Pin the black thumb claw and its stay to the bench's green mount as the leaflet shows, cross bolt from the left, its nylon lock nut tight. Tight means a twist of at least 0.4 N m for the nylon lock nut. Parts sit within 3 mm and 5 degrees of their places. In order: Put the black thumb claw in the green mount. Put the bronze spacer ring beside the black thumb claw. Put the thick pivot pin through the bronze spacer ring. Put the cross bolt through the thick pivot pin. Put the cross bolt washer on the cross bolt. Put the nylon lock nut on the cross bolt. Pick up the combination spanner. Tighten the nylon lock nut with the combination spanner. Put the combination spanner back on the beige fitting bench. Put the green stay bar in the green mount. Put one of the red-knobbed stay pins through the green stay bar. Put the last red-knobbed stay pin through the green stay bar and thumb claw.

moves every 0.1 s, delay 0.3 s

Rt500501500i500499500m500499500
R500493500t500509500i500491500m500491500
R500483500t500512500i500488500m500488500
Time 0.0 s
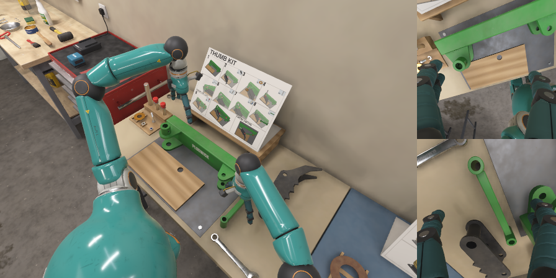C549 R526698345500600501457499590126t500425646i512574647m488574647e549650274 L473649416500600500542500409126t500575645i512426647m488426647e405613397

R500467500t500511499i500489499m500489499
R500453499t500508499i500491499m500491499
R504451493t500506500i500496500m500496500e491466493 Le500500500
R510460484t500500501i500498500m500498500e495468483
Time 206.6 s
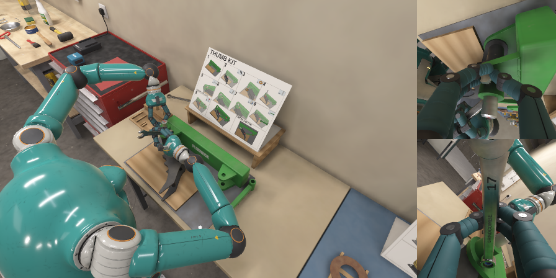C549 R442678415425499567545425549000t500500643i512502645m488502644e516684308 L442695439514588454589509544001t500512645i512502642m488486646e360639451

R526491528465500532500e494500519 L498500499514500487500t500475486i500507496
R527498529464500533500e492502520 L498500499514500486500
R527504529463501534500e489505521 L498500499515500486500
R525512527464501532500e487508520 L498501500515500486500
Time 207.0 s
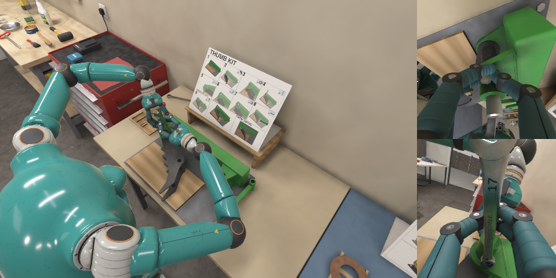C549 R451670424425499567565480573000t500500643i512502645m488502644e514682315 L442694439529591469589487544000t500512645i512505641m488486646e350636450

R524517525466500531500e485510521 L498501500515500486500
R520521520469500529500e486509518 L498501500513500487500
R516522516472501526500e487508514 L498501500511500489500
R511518511478501519500e490505510 L498500500509500492500
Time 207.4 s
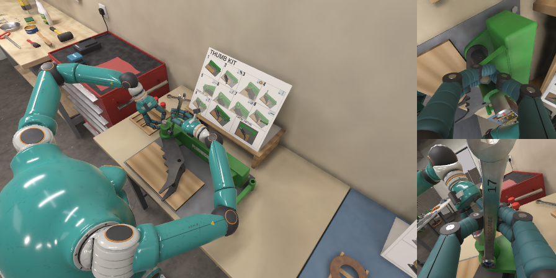C549 R463673437426499567557551564000t500500643i512502645m488502644e508685325 L442694438547587489584460537000t500512645i512505641m488486646e339635448

R507515506485500513500e495503506 L498501500506499494500
R503507503493500507500 L499501500503499497500
hold
R501499500 L499499501
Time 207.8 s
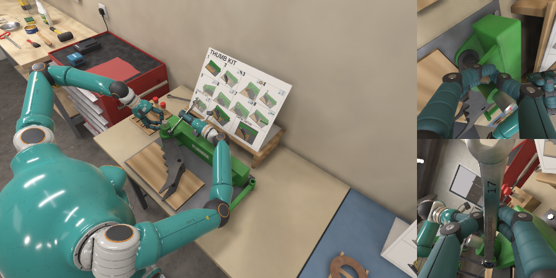C549 R469682443426499567533587537000t500500643i512502645m488502644e504688330 L442694438559581502577443529000t500512645i512506641m488486646e334635446

hold
Lt500481490i500505497m500518493
R500498499501500498500 Lt500493497i500502499m500506498
R499496498504500496500 Lt500501500i500499500m500499500
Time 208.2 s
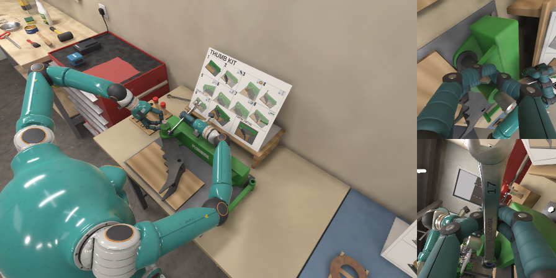C549 R469683444426499567529590534000t500500643i512502645m488502644e504688330 L442694438560580503576441529000t500512645i512506641m488486646e334635446

R497493497507500493500 Lt500502500i500498500m500498500
R495489495511500490500 L499501501500500500500t500502499i500496500m500497500
R491483491519500483500 L500500501497500503500t500503500i500495501m500496500
R486480485526500476500 L501500501493500507500t500507500i500483504m500494500
